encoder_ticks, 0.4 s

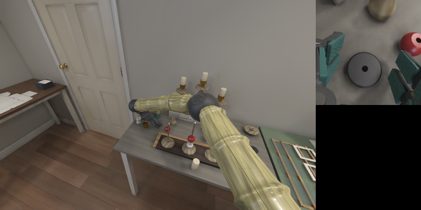R joints 95 -15 56 59 -95 -95 -41, 835 182 33, 27 -63 -73, -92 -39 0, 76. Torso joints 610. Base. Camera 136 21 696, 79 19 -58, 23 -97 0
3132,1877,2683,2714,965,967,1578,76,610,0,0,2048

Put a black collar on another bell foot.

3129,1879,2685,2713,961,967,1578,76,611,0,0,2048
